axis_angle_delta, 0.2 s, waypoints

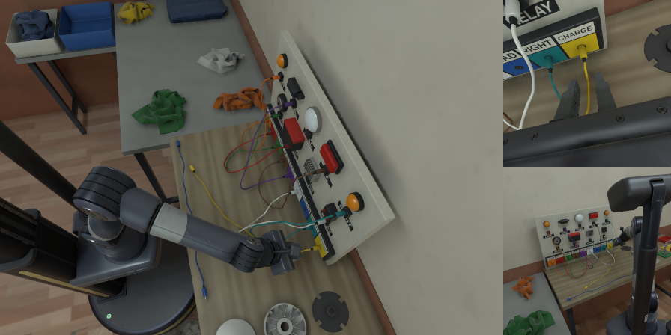R 612 -239 102, 72 1 -70, 1 -100 -2, 23. Base. Camera 394 -395 925, 17 49 -86, 96 -27 4

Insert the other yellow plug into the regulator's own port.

position: -5.1 -0.2 1.5; rotation: 0.05 0.05 1.00 1.2
base: 0.0 0.0 0.0
